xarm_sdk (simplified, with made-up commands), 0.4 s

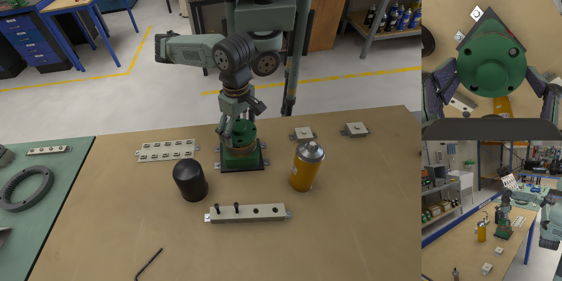R 599 -40 127, 0 0 -100, -83 55 0, 103. Base. Camera 1030 45 600, -61 -26 -75, -22 96 -15
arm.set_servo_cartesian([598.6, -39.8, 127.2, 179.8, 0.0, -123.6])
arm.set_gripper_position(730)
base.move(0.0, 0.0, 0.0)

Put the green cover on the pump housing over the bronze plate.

arm.set_servo_cartesian([598.9, -39.6, 125.2, 179.9, 0.1, -123.6])
arm.set_gripper_position(638)
base.move(0.0, -0.2, 0.0)
